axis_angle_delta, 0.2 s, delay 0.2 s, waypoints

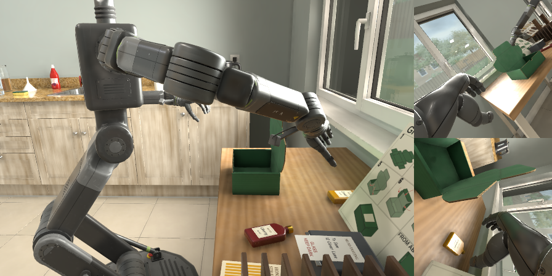R 537 -421 918, 58 -13 -80, 37 92 11, 81, tips 15 -1 124, 21 95 126, 4 95 126, -12 95 122, -28 96 106. L 393 271 912, 39 -55 -74, -43 61 -67, 51, tips 15 -14 125, 21 -80 125, 4 -80 125, -12 -80 122, -27 -82 109. Base. Camera -43 -1037 1216, 32 90 -29, 94 -34 -3

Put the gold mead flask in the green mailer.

right position: 7.0 -1.2 -6.4; rotation: -0.88 0.46 0.10 4.0; gripper: 8.1; thumb: 0.0 0.0 0.0; index: 0.0 -0.1 0.0; middle: 0.0 0.0 0.0; ring: 0.0 0.0 0.0; little: 0.0 -0.1 0.0
left position: 0.0 0.0 0.0; rotation: 0.66 0.54 -0.52 0.8; gripper: 5.2; thumb: 0.0 0.0 0.0; index: 0.0 0.0 0.0; middle: 0.0 0.0 0.0; ring: 0.0 0.0 0.0; little: 0.0 0.1 0.0
